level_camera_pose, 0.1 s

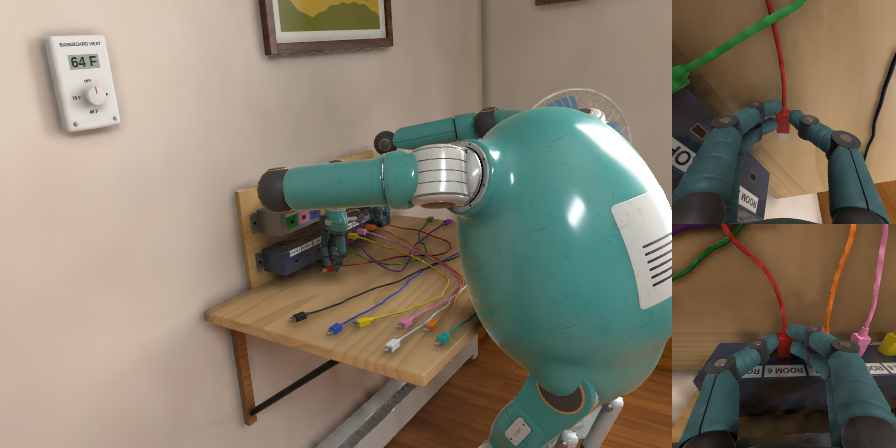R 97 481 1686, -12 99 1, -53 -6 -85, 10, tips 0 -14 145, 12 11 146, -12 14 147. L -49 509 1409, -11 99 -3, 42 2 -91, 8, tips 0 13 145, 12 -10 146, -12 -14 147. Base. Camera 553, -2 27 96, 100 9 0
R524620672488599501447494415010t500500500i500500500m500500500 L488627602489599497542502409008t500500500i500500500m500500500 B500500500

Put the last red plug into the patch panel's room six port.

R525619671488599501447494415029t500490501i500512501m500509500 L488618603488599500530503405000t500484493i500511496m500513495
